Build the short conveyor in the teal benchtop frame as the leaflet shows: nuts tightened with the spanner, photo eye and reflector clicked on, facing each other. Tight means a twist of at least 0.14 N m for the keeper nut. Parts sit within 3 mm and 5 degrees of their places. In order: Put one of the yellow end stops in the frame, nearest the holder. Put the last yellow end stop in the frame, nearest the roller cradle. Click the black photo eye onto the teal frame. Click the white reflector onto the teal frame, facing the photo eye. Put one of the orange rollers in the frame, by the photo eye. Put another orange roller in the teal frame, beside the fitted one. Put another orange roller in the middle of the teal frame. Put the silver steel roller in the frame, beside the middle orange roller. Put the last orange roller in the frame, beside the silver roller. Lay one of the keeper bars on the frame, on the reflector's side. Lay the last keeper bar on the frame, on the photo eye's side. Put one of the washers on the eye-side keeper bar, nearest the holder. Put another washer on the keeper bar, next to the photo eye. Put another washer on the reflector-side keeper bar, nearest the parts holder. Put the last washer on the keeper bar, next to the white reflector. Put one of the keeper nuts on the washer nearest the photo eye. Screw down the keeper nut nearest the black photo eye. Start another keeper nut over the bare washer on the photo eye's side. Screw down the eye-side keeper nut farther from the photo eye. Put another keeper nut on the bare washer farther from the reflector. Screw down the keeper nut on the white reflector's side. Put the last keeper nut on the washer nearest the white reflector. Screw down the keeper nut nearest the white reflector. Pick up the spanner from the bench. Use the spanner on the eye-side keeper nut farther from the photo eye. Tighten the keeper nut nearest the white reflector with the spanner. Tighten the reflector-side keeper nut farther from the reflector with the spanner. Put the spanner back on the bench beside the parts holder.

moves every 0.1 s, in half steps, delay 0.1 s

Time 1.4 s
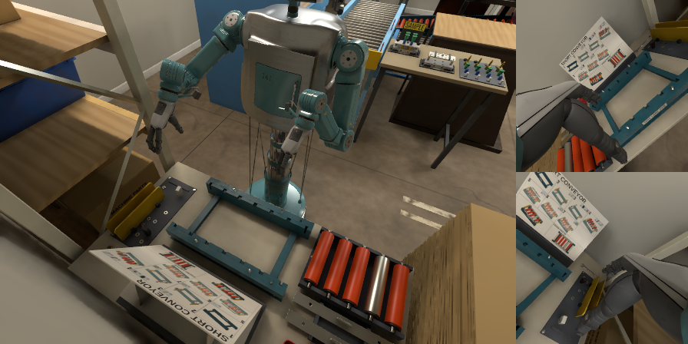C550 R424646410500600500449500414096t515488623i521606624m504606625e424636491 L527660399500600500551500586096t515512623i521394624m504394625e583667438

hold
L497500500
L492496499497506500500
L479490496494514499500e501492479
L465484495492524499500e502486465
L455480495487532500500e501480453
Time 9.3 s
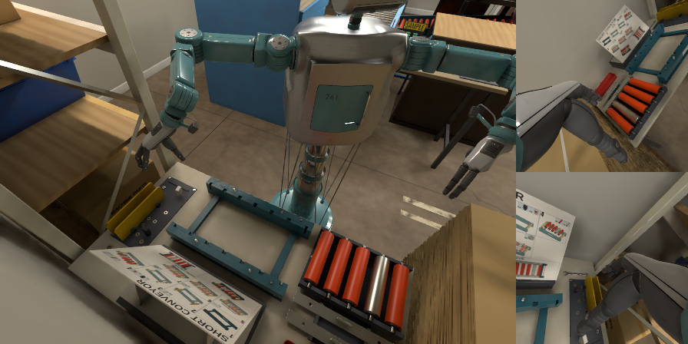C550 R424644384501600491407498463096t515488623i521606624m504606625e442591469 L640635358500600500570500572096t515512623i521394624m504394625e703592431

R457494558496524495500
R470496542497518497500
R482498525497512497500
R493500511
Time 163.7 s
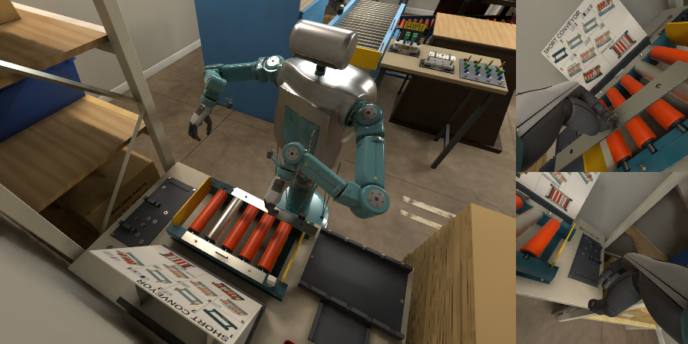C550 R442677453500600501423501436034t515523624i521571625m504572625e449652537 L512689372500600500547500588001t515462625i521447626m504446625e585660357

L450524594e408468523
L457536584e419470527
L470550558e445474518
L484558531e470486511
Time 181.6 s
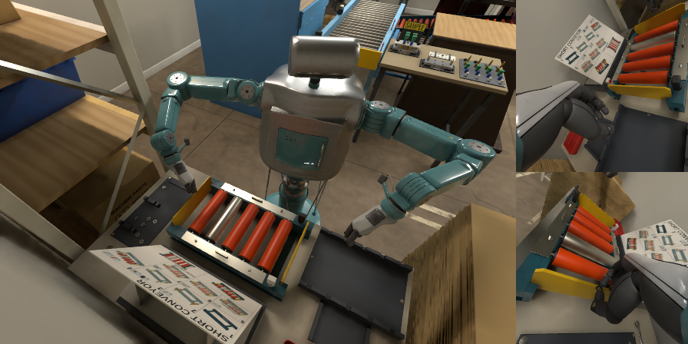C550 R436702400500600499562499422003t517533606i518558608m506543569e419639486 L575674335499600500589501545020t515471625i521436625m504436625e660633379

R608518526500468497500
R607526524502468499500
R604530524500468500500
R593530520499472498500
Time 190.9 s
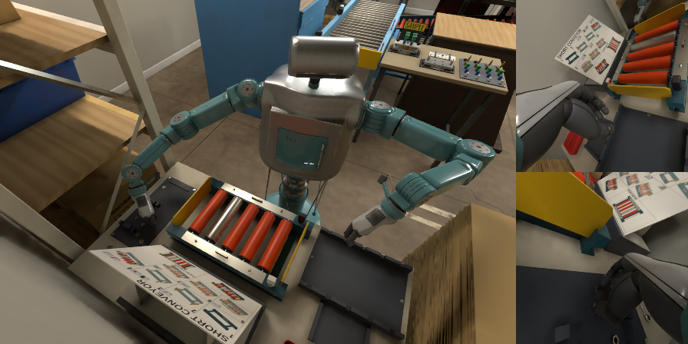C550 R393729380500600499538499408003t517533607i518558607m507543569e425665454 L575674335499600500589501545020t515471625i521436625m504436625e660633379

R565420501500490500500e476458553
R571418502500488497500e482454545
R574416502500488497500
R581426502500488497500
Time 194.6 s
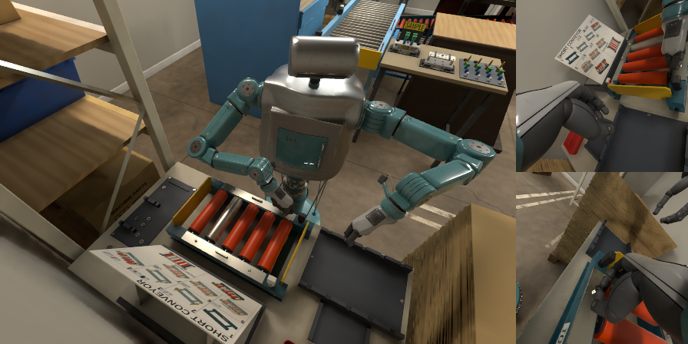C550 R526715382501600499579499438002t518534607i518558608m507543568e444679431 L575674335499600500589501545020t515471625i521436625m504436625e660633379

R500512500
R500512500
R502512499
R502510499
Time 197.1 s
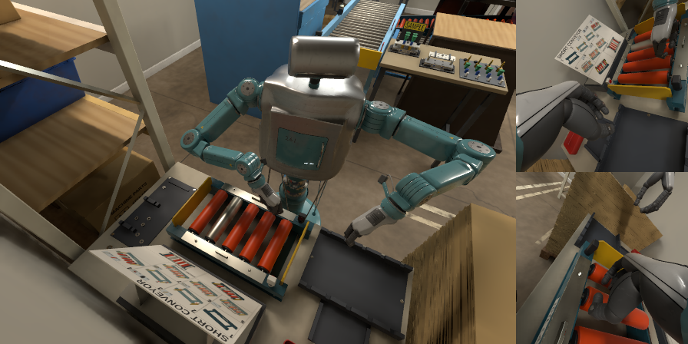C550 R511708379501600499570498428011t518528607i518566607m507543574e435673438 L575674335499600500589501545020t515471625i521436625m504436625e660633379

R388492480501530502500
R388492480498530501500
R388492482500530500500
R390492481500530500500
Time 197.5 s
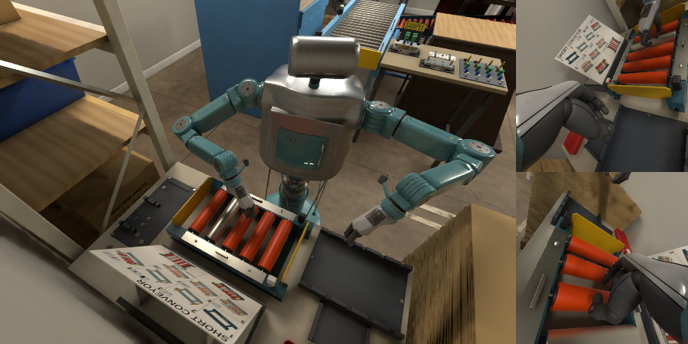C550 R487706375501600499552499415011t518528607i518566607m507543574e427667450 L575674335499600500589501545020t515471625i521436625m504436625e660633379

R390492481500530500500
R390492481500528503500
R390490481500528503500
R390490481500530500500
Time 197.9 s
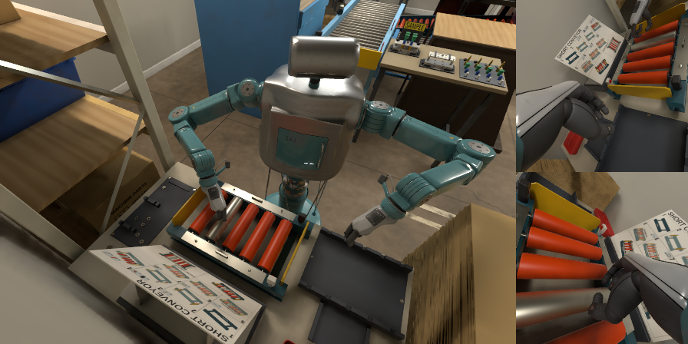C550 R464704371500600499533499406011t518528607i518566607m507543574e422661459 L575674335499600500589501545020t515471625i521436625m504436625e660633379

R388492482500532500500e491478518
R390492481500530500500e493480511
R390492481498530501500
R390496481498530501500
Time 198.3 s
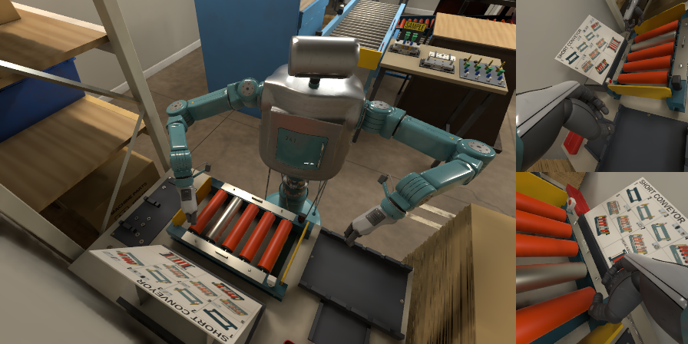C550 R440702367501600499511499401011t518528607i518566607m507543574e421657462 L575674335499600500589501545020t515471625i521436625m504436625e660633379

R390502481500530503500
R395520482501530502500
R401540482501530502500
R407558483498530501500
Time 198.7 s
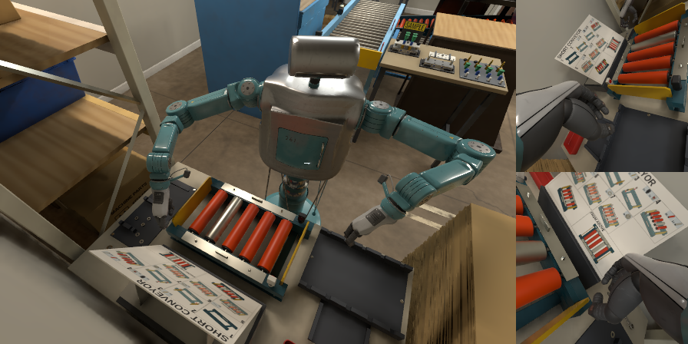C550 R417703364500600499489499401011t518528607i518566607m507543574e421657460 L575674335499600500589501545020t515471625i521436625m504436625e660633379

R411568485498530501500
R415574487500530503500
R419572486500528503500
R426566485500526503500
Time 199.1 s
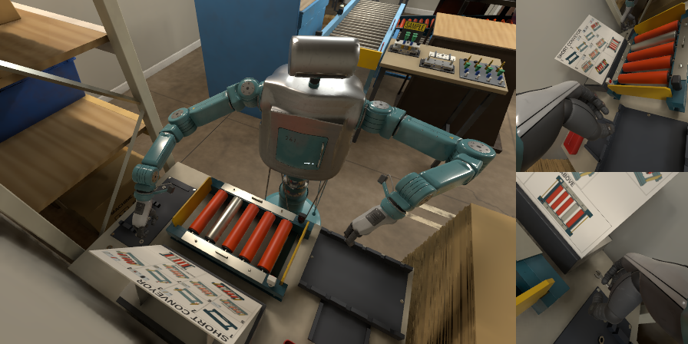C550 R397716361500600499468499405011t518528607i518566607m507543574e424662453 L575674335499600500589501545020t515471625i521436625m504436625e660633379

R439558488498522501500
R462548492500514503500
R483536495500506503500
R495520497
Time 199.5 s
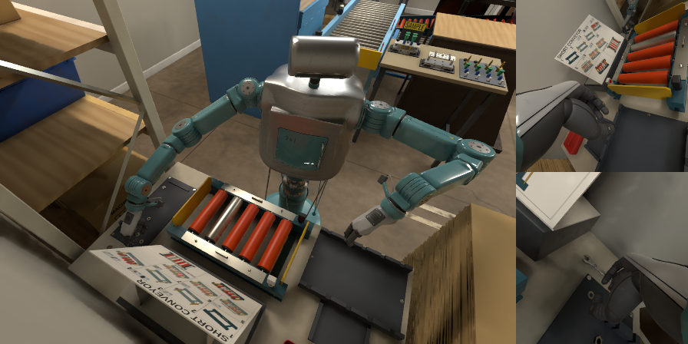C550 R385729359500600499454499411011t518528607i518566607m507543574e429666442 L575674335499600500589501545020t515471625i521436625m504436625e660633379

R499508498
hold
hold
hold
hold
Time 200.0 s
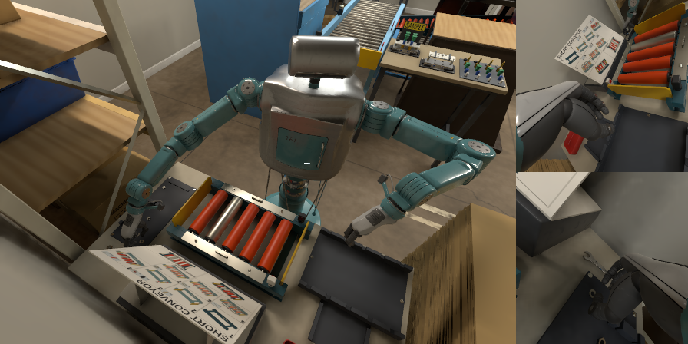C550 R384731358499600499453499412011t518528607i518566607m507543574e431667440 L575674335499600500589501545020t515471625i521436625m504436625e660633379

hold
R500512500500502500500
R500524500
R500528500
R500524500
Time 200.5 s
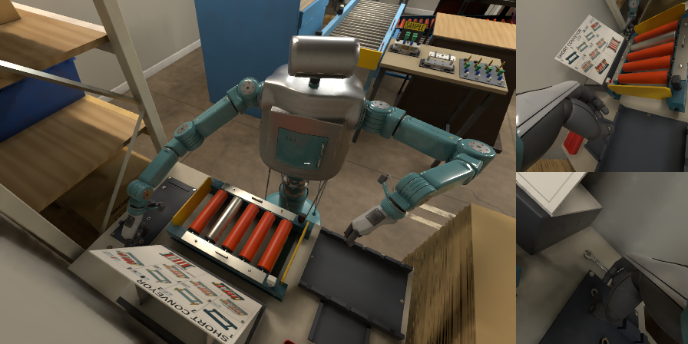C550 R384734358499600499453499412011t518528607i518566607m507543574e432668439 L575674335499600500589501545020t515471625i521436625m504436625e660633379

R500518500
R500514500
hold
hold
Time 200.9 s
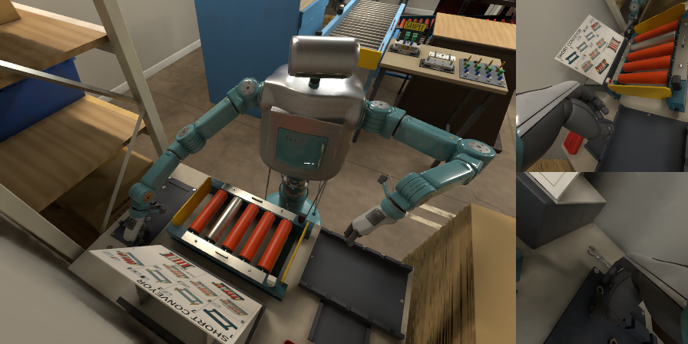C550 R384737358499600499452499412011t518528606i518566607m507543574e434669437 L575674335499600500589501545020t515471625i521436625m504436625e660633379

hold
Rt500505500i501496500
hold
Ri500496500
Ri500496501
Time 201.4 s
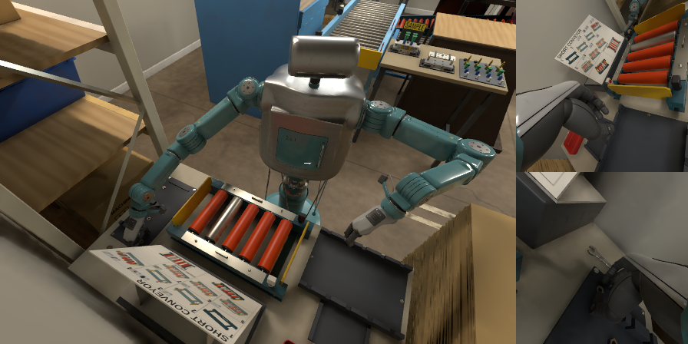C550 R384737358499600499452499412007t518531606i518563607m507543574e434669437 L575674335499600500589501545020t515471625i521436625m504436625e660633379

Ri500496501
R501504502t500502501i501496501
R501504502502500499500t500503500i501495500
Rt500500499i500499499
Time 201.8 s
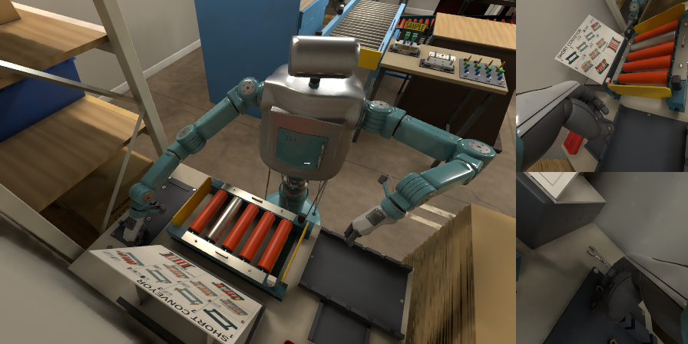C550 R384737358499600498452498412003t518533606i518559608m507543574e434669437 L575674335499600500589501545020t515471625i521436625m504436625e660633379

Rm500500498
Rm500500497
Rt500502499i500498499m500500497
R501504502i500498500m500500497
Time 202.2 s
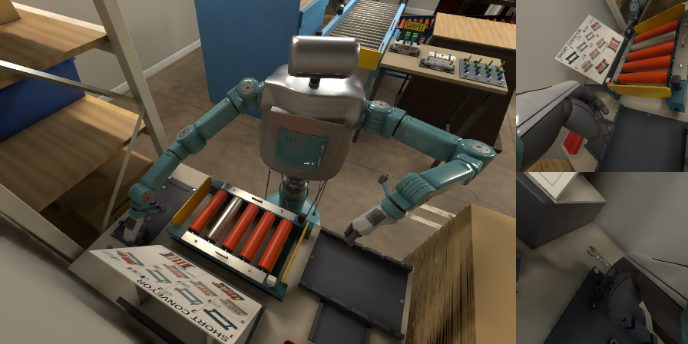C550 R384737358500600499452499412003t518533606i518559607m507543572e434669436 L575674335499600500589501545020t515471625i521436625m504436625e660633379

hold
hold
R503480500
R507456499
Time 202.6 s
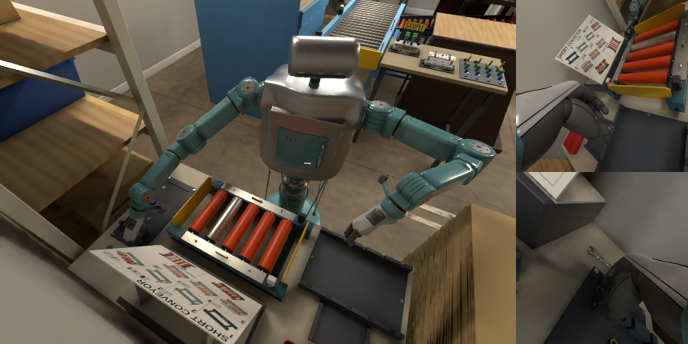C550 R384737358500600499452499412003t518533606i518559607m507543569e434669437 L575674335499600500589501545020t515471625i521436625m504436625e660633379

R524434498e465476546
R546426496
R562422494
R568418492
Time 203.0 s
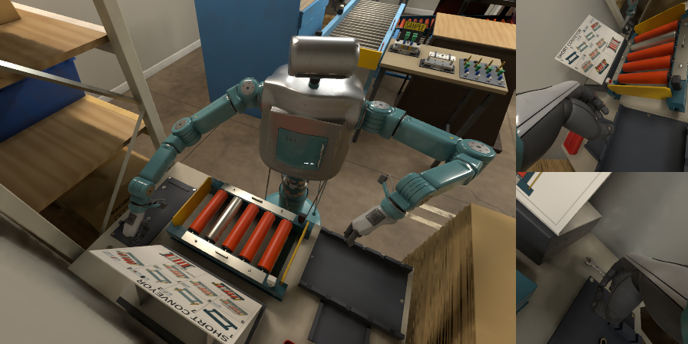C550 R389725358499600499452499412003t518533606i518559608m507543569e428665445 L575674335499600500589501545020t515471625i521436625m504436625e660634379

R568416492
R569418490
R579428490
R588444488
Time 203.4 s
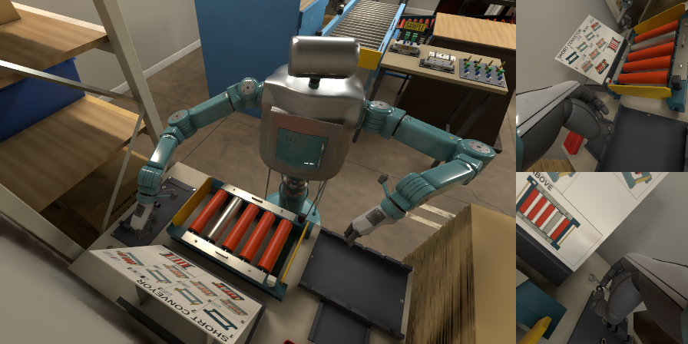C550 R403708356499600499452499412003t518533606i518559608m507543569e424660450 L575674335499600500589501545020t515471625i521436625m504436625e660633379

R595472487
R602500487e509508480
R602526487
R595538487
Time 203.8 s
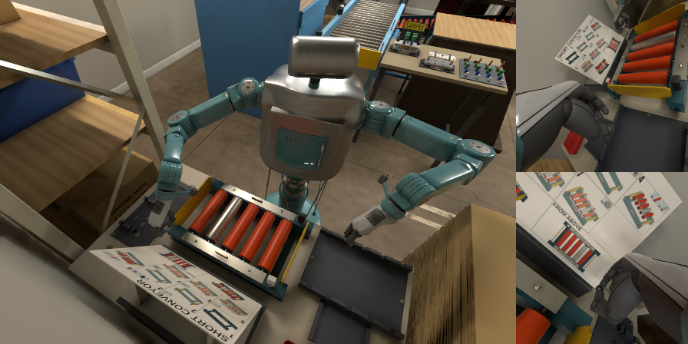C550 R423702353499600499452499412003t518533606i518559608m507543569e425660448 L575674335499600500589501545020t515471625i521436625m504436625e660633379

R582544490
R565542491
R539538494
R517532499
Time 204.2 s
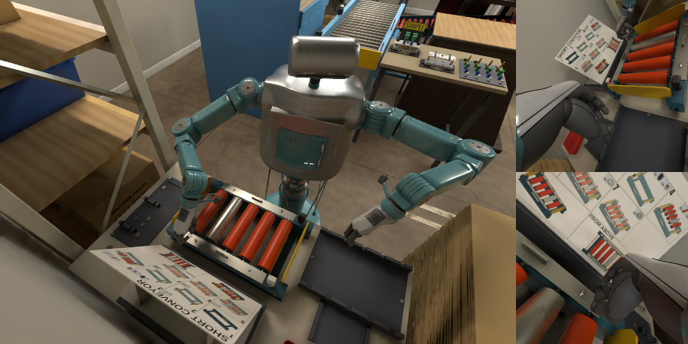C550 R441710351499600499452499412003t518533606i518559608m507543569e429666443 L575674335499600500589501545020t515471625i521436625m504436625e660633379

R504518502
hold
R500500497
hold
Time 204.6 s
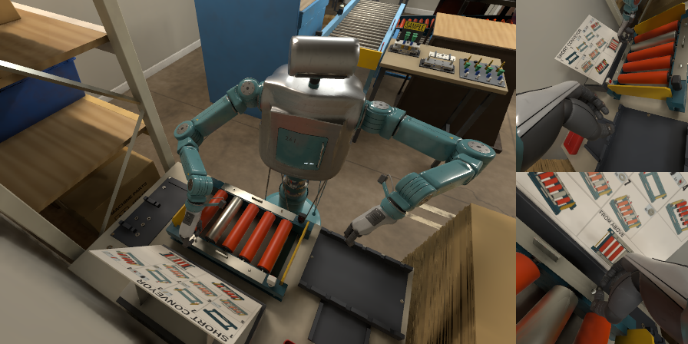C550 R443714351500600499452499412003t518533606i518559608m507543569e430668442 L575674335499600500589501545020t515471625i521436625m504436625e660633379

R500500500
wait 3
R500502500
R500508500
R500512500
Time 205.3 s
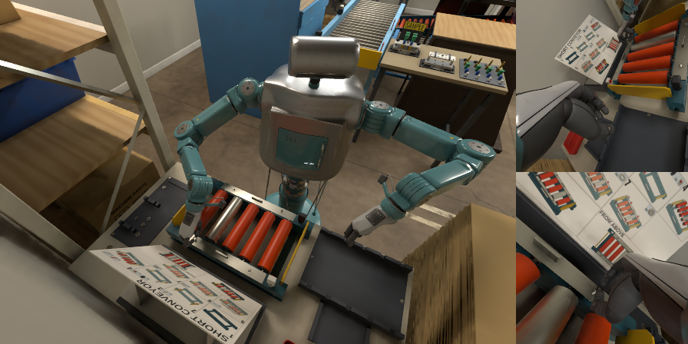C550 R443714351500600499452499412003t518533606i518559608m507543569e430668442 L575674335499600500589501545020t515471625i521436625m504436625e660633379

R500512500498498501500
R501512502t500501500i501497499m500501499
R501512502
R500512500
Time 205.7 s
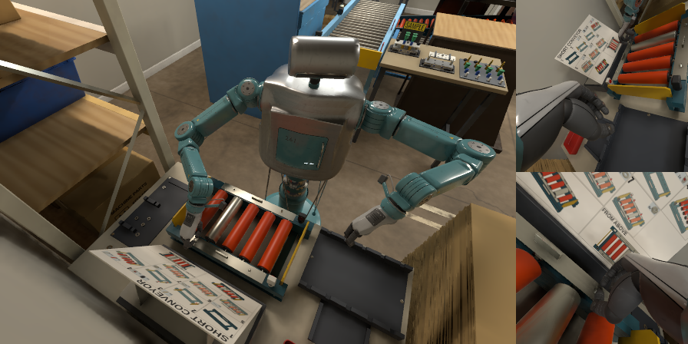C550 R443717351499600499453498412003t518533606i518559608m507543569e431669443 L575674335499600500589501545020t515471625i521436625m504436625e660633379

R500512500
R500508500
hold
hold
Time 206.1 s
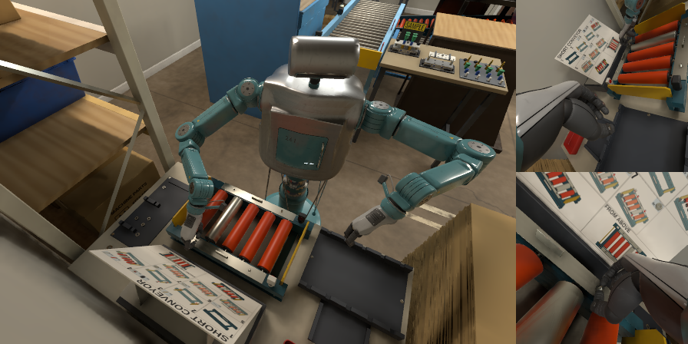C550 R443719351499600499453498412003t518533607i519558608m507544568e431670443 L575674335499600500589501545020t515471625i521436625m504436625e660633379

R500500500i500499499
Rt500501500i500499500
Rt500499500i500501500
Rt500498500i500502500
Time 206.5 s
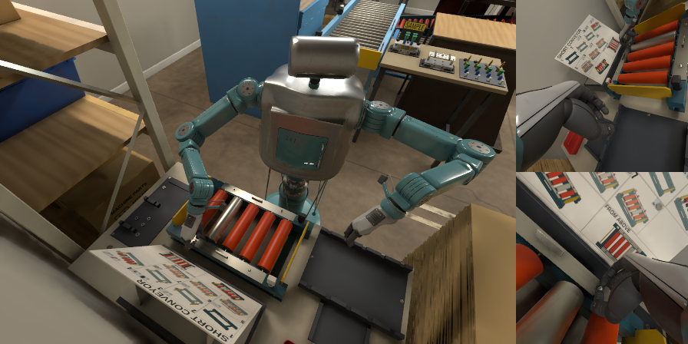C550 R443719351499600499453498412003t518533607i519558608m507544568e431670443 L575674335499600500589501545020t515471625i521436625m504436625e660633379

Rt500497501i500503500
Rt500496500i500504500
Rt500494500i499506500m500500502
Rm500499504
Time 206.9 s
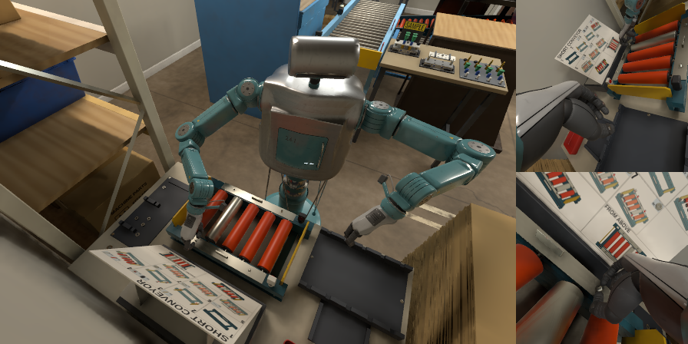C550 R443719351499600499453498412008t518530607i519562608m507544568e431670443 L575674335499600500589501545020t515471625i521436625m504436625e660633379

Rm500499504
Rt500501500m500500503
R500494500t500502500m499500502
R497470500t500502499i500498499
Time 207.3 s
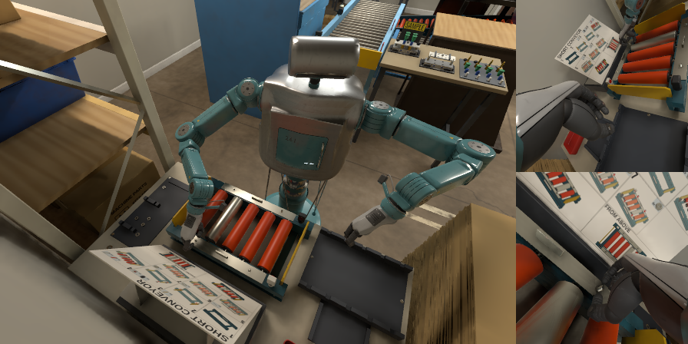C550 R443719351499600499453498412013t518527607i518566608m507543573e431670443 L575674335499600500589501545020t515471625i521436625m504436625e660633379

R488444502500504500500t500501500i499500500m500500501
R459436510500516500500e483466504
R429440517502530499500i500501500e479464509
R408452523502538499500e482470512
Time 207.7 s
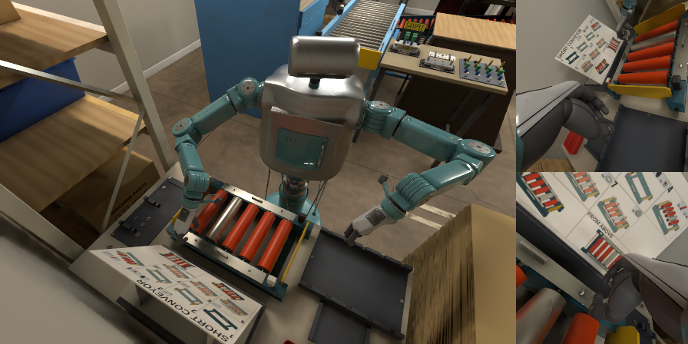C550 R437708352499600499446498416012t518528607i517566608m506543574e429666443 L575674335499600500589501545020t515471625i521436625m504436625e660633379

R401464524500540500500
R398480523500540500500
R399498525500538500500
R405528523501538502500
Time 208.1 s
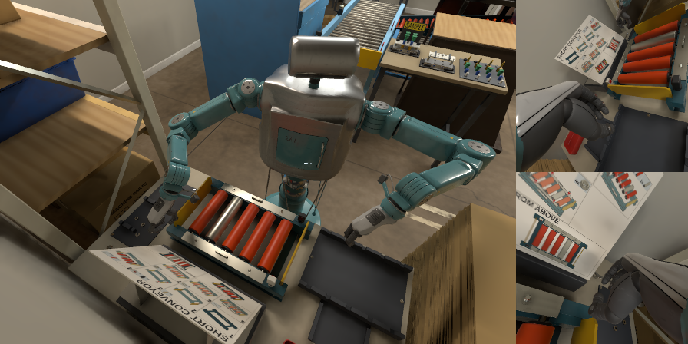C550 R416701357500600499424499434012t518528607i518566608m507543574e426661446 L575674335499600500589501545020t515471625i521436625m504436625e660633379

R410552522501540502500
R414564518501540502500
R415564519498538501500
R417566521498538501500e514512479
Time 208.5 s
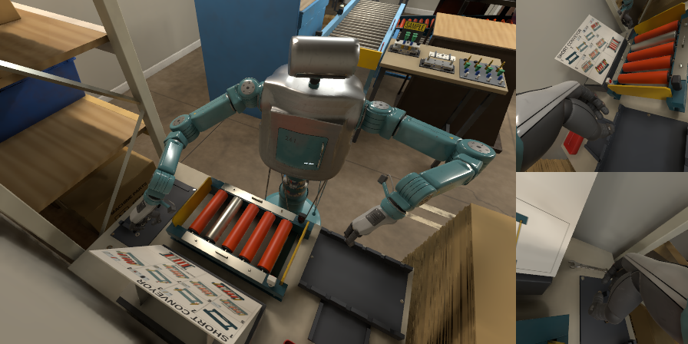C550 R397712362500600500409500459012t518528607i518566608m506543574e427663446 L575674335499600500589501545020t515471625i521436625m504436625e660634379

R418564520500538503500
R427558515500534503500
R442556511500528500500
R465546508498516501500
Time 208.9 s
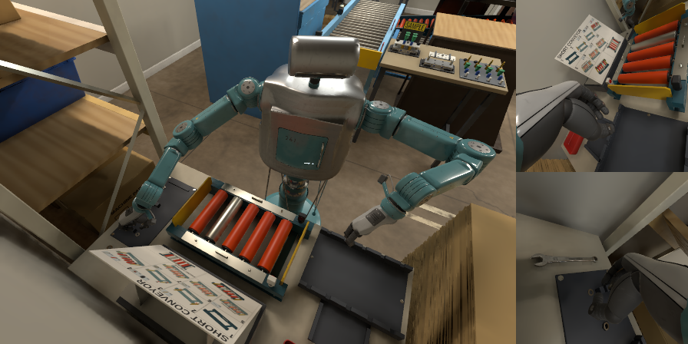C550 R381725366500600500401500484012t518528607i518566608m506543574e431666440 L575674335499600500589501545020t515471625i521436625m504436625e660633379

R487536503500506503500
R497522500
hold
hold
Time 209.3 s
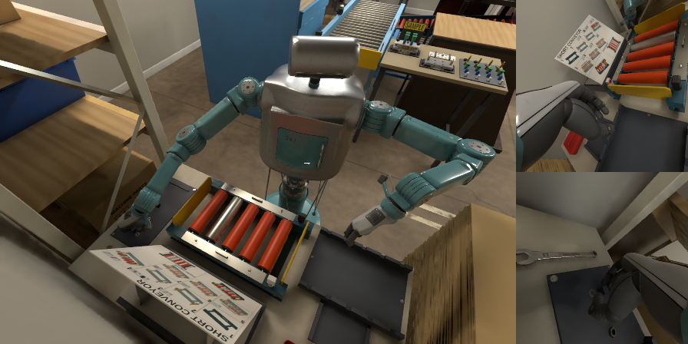C550 R378731367499600500401499489012t518528607i518566608m506543574e434667434 L575674335499600500589501545020t515471625i521436625m504436625e660633379

hold
hold
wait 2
R498512501
R498524501500498500500
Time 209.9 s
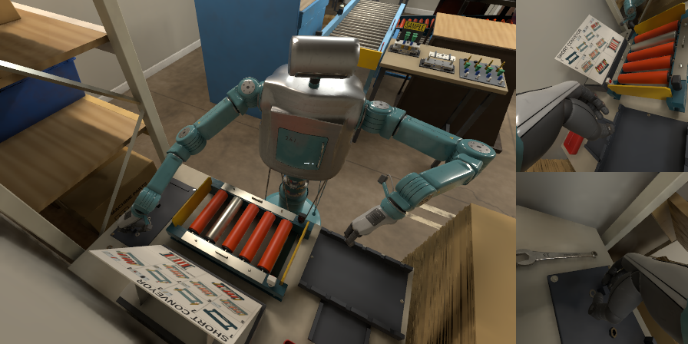C550 R378731366499600500401499489012t518528607i518566608m506543574e434667434 L575674335499600500589501545020t515471625i521436625m504436625e660633379

R500528500
R500524500
R500518500
R500514500
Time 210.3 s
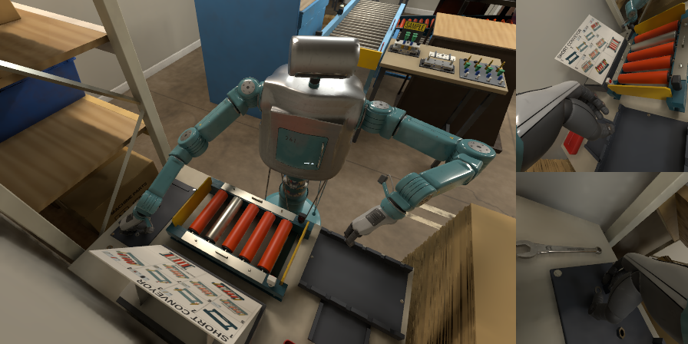C550 R377736367499600500401499488012t518528607i518566608m507543573e436669432 L575674335499600500589501545020t515471625i521436625m504436625e660633379

hold
Rt500503500i500498500
Rt500505500i500495500
hold
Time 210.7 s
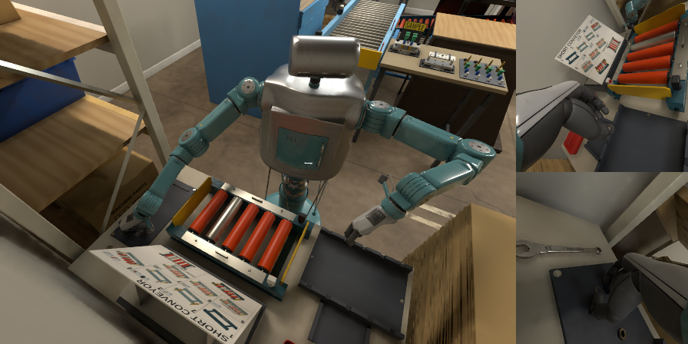C550 R377736367498600500401498488010t518529607i518565608m507543573e437669432 L575674335499600500589501545020t515471625i521436625m504436625e660633379

Ri501495500
Ri500498500
Rt500501500i500501500
Rt500502500
Rt500503500i500501500
Rt500503500
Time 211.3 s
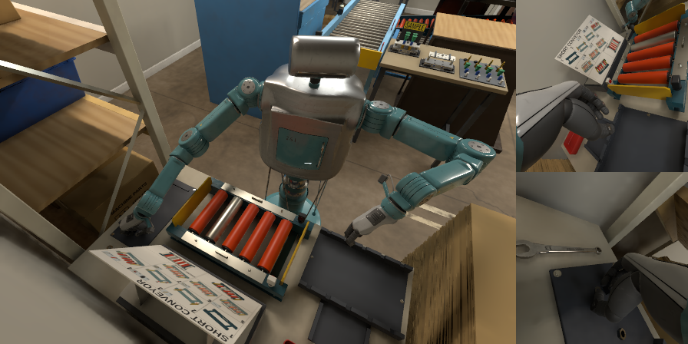C550 R377736366497600500401497488003t518534607i518562608m507543573e437669432 L575674335499600500589501545020t515471625i521436625m504436625e660633379

Rt500503500
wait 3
Rt500501500
Rt500501500
Rt500501500
Rt500501500
hold
Rt500498499i500499500
Rt500499498i500497499m499500500
Rm500500498
Rm500500497
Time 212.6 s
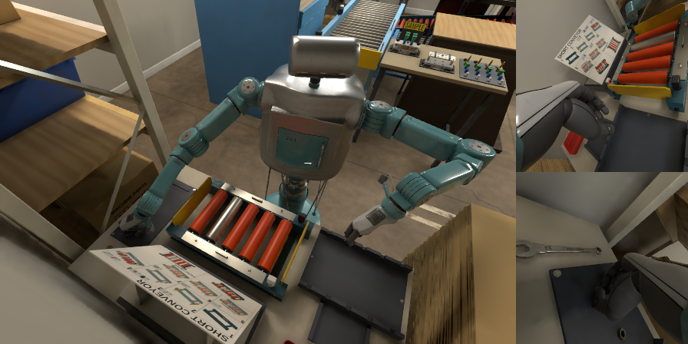C550 R377736367497600500401497488000t518538606i518561608m506543572e437669432 L575674335499600500589501545020t515471625i521436625m504436625e660633379

hold
Rm500500498
Rm500500498
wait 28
R506506501
R506486501
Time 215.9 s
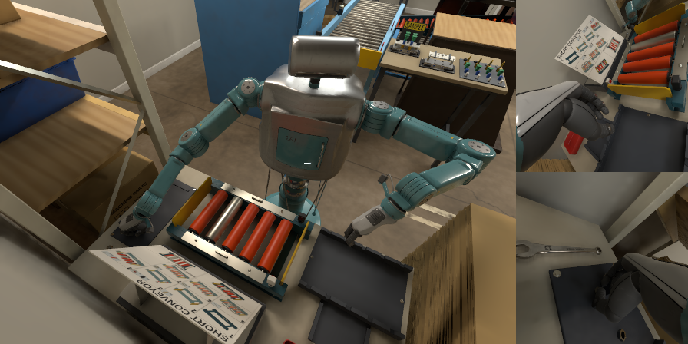C550 R377737366498600500401498487000t518538605i518560607m506544569e437669431 L575674335499600500589501545020t515471625i521436625m504436625e660633379

R506462501
R512440496499498498500
R528434490499494498500
R553434480500486500500e476482527
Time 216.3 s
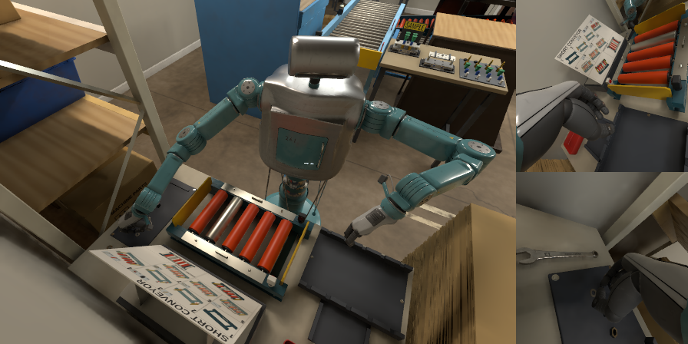C550 R379730366499600500401499487000t518538605i518559607m507544569e434668435 L575674335499600500589501545020t515471625i521436625m504436625e660633379

R575436472500480500500t500499502i500499501m500500506
R586438469502476499500t500502502i501496501
R587438468502476499500t500502501
R589440467500476497500t500504500i501495500
